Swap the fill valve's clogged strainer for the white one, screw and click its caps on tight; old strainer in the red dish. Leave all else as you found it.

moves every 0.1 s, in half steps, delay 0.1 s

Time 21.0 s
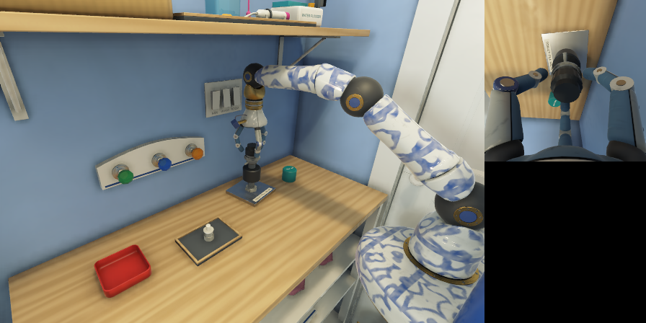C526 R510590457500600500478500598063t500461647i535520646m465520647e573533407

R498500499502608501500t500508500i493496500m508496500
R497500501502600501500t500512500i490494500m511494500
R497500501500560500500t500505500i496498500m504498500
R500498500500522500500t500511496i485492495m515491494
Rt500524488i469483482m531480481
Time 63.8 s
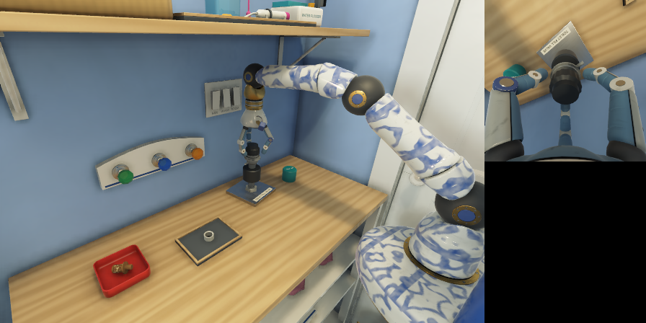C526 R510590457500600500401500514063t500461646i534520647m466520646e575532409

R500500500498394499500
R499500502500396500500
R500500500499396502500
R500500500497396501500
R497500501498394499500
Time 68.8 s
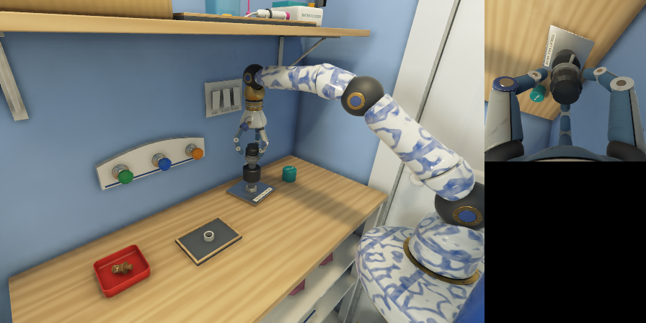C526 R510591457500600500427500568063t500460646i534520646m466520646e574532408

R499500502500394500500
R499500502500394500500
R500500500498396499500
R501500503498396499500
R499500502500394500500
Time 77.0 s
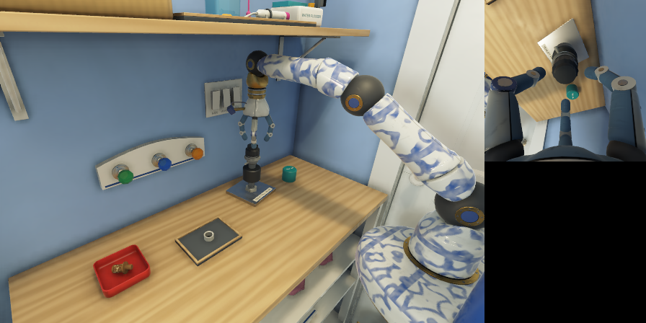C526 R513580459499600503510498599072t500456647i538521647m462523647e574530405

R580530543510468502500
R575548543511466500500
R571560543513466501500
R565564541512466503500
R562568540512466503500
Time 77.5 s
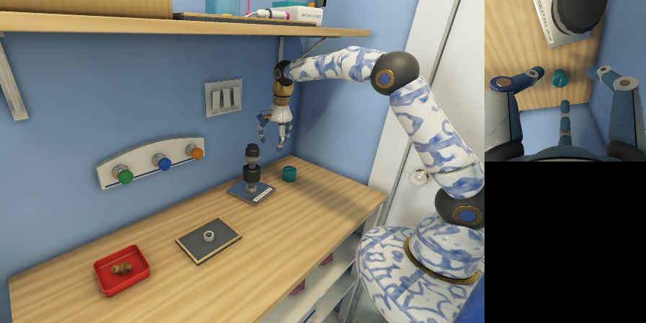C526 R533590470495599512479487597075t500455647i540523647m460523647e588517402

R557574540512468503500
R552576536510468502500
R548574532510470502500
R535562525509474504500
R524544516506482502500
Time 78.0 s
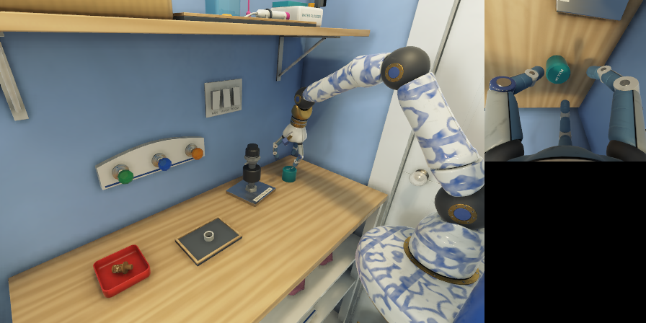C526 R548610481488597519451477584075t500455647i540523647m460523647e595516407

R512522507
hold
R498500499502500501500
hold
R500498500
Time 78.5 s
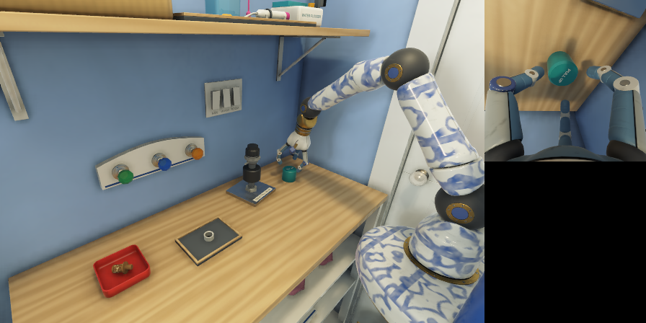C526 R551616483485597521445474579075t500455647i540523647m460523647e596516409

R500502500
R500514500
R497526501498500499500
R497532501
R500534500
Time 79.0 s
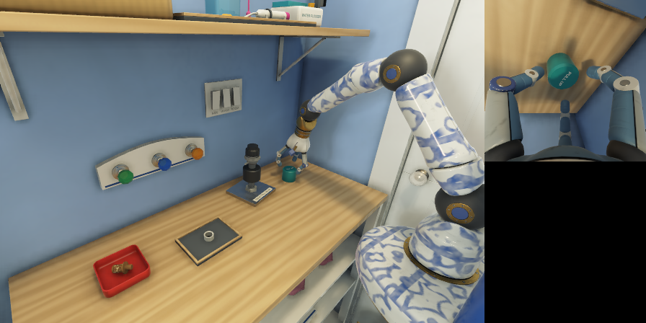C526 R550619483485597521445474579075t500455647i540523647m460523647e595518411

R503534499
R500528500t500504500i497498500m504498500
R500516500t500510500i492495500m509495500
R500506500t500512500i490494500m511494500
Rt500511500i490494500m511494500
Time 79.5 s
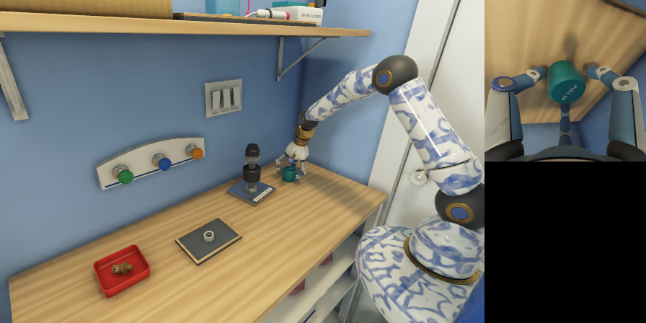C526 R550627483485597521445474579068t500459647i537521647m463521647e594520413

Ri495497500m505497500
Rt500513496i485491495m516491494
Rt500529487i465480481m535479480
Rt500539478i454473467m546473466
Rt500536481i456475471m543475470
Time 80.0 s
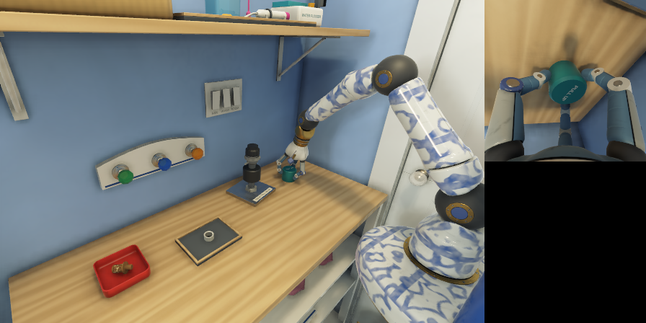C526 R550627483485597521445474579053t500467647i531518647m470517647e593520413

R500494500t500534482i458476472m543476471
R497478501500498500500
R490458504500496500500i457475471m543475470
R475440509500494500500
R457426515500490500500t500534481i456475470m544475469
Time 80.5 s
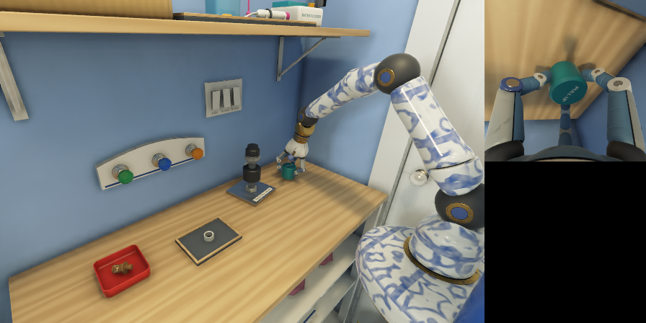C526 R549622484485597521444474579052t500469646i531518646m470518646e594519412

R448420516501488498500
R443420514501488498500
R441420509498490499500t500536480i454473466m546473465
R438422503498490499500t500537479i453473464m547473463
R437422496500488500500
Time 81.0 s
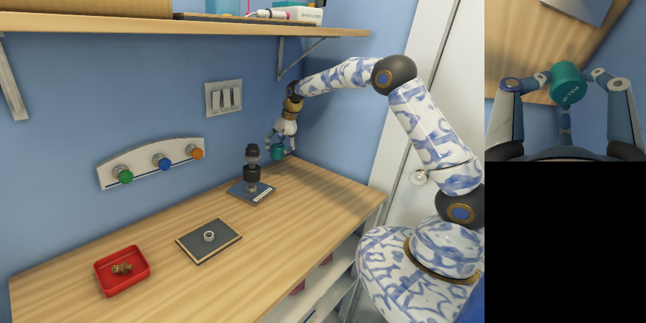C526 R535601487484597519436475573052t500469646i531518646m470518646e591521412

R437426486500488500500
R437430475499490502500
R438436460499490502500
R445444444500488500500
R454458428500488500500
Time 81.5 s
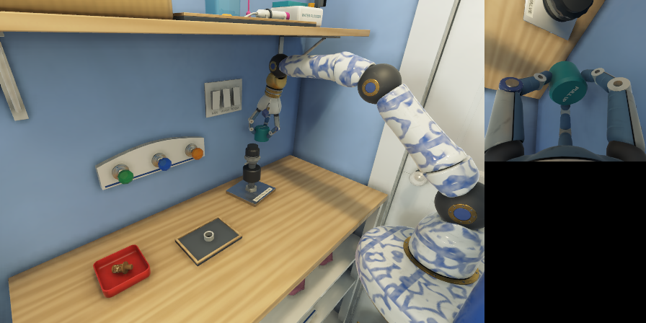C526 R518580481482597516429476566052t500469646i531518646m470518646e585526413

R467476416500488500500t500538479i452473464m548473463
R481492413500490500500
R493504426498492499500
R499508448498494499500
R501506475
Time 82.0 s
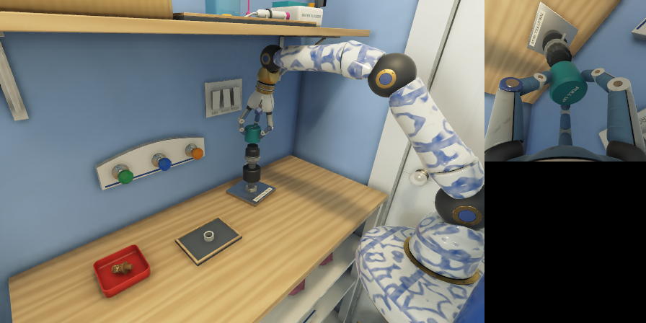C526 R510575460481597515422476558052t500469646i530519646m470518646e586518401

hold
Rt500537480i453473465m548474464
hold
R500504500
R498518499
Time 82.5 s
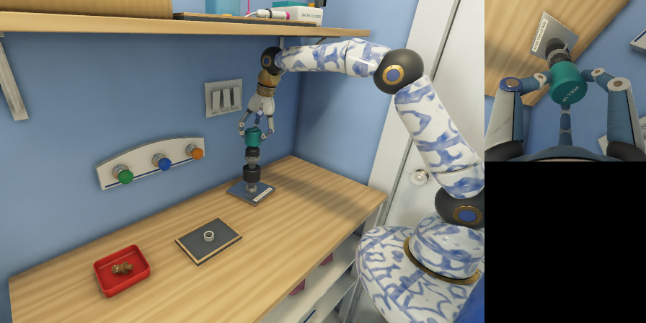C526 R511576457481597514422476557052t500469646i531518646m470518646e587516399

R498530499499500497500
R500536500
R500538500
R502536501
R500534500
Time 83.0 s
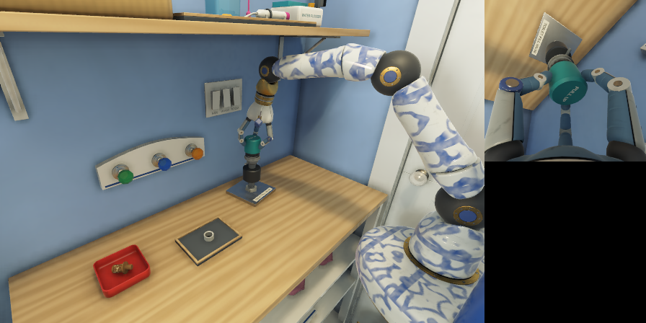C526 R510584456482597513421478557052t500469646i531518646m470518646e586517400

R500528500502500501500
R500524500
R499524502
R499534502m548474463
R499540504t500538478i453472465m547472463
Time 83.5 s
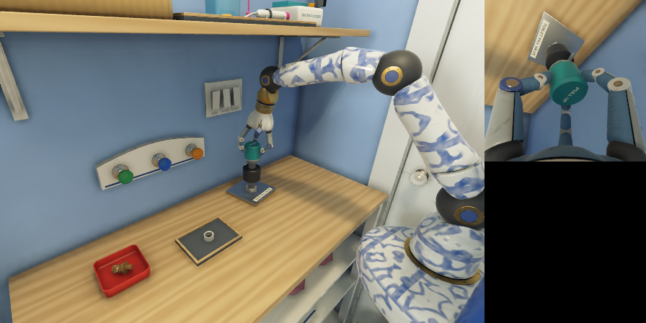C526 R511589456481597515421476557052t500470645i531519646m470518646e586517400

R497544503t500538477i452471463m548470461
R496544505t500538477i451470461m549469460
Ri450470460
Rm549468459
Rt500536479
R493534506
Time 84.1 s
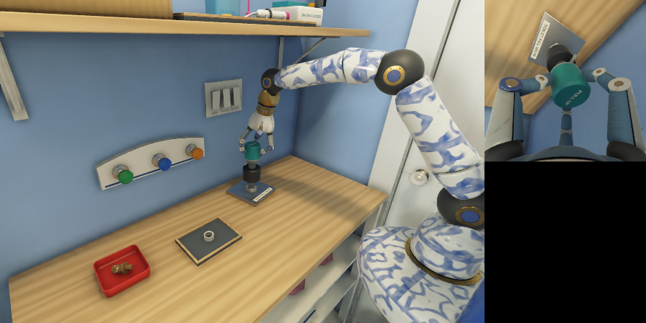C526 R511591456481597515422475557051t500473643i531520646m470521646e586517399

R495522507
R496510505
R497498503
R497490503
R499490502
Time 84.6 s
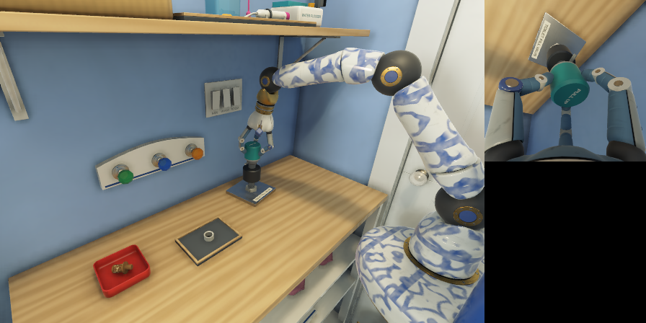C526 R511590456482597514421477557051t500472644i531518646m470519646e586517400

hold
Rt500539476
hold
Rt500527487i463479479m537478478
R499494502t500507498i490494498m510494498
R499496502t500499500i500500501m500500501
Rt500499500i501501500m499501500
Rt500500499i501501499m499501499
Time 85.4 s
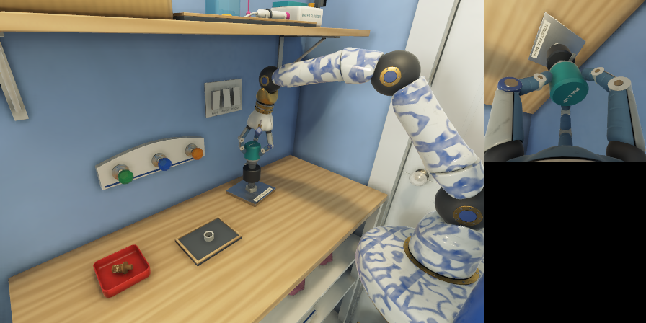C526 R511589456482597514421477557054t500469645i533518647m469519647e586517400

Rt500499499i501501499m499501499
Rt500493500i505504499m495503499
Rt500484502i511507500m490505500
R501494498t500481502i512507500m488506500
R501472498t500487501i507505500
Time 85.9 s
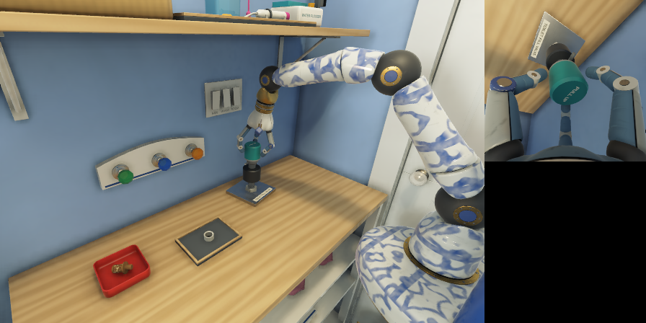C526 R511589456482597514421477557074t500456646i541523646m462523646e586517400

R503454497501500503500t500499500i499500500m498500500
R511448494505500509500t500497500i502501500m496502500
R524450484509500514500t500492500i507504500m492504500
R542454470513500520500t500488500i510506500m490506500
R556460458518500525500
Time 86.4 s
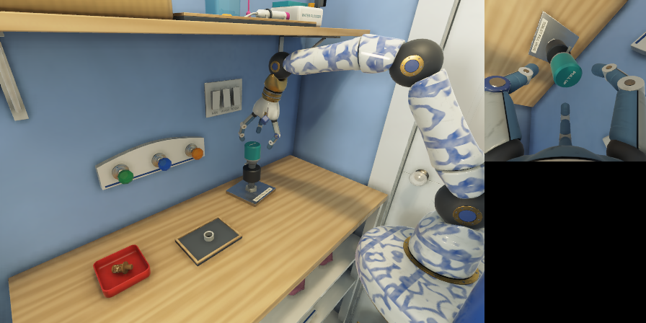C526 R514577454474595519424467556096t500444646i549528647m451528647e593512395

R562462454518500525500
R558464458517500522500m498501500
R543468468512498518500
R528476479508498512500
R514488493504500506500
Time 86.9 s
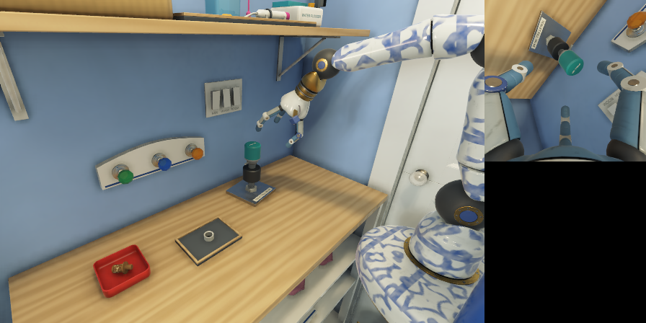C526 R528567444454583533433444548109t500437646i554531646m446531647e619500378

hold
R500500500
hold
hold
hold
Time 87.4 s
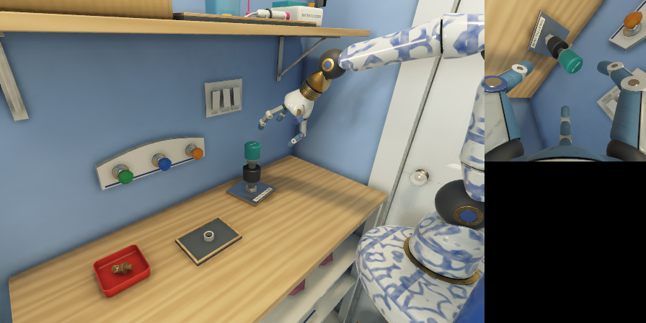C526 R529566443453582534434442548109t500437646i554531646m446531647e622499376

hold
hold
hold
hold
hold
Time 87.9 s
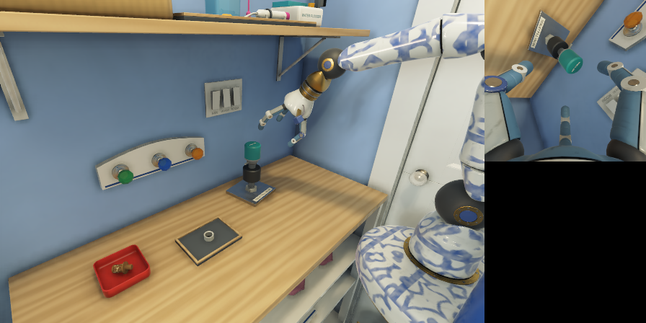C526 R529566443453582534434443548109t500437646i554531646m446531647e622499376

done
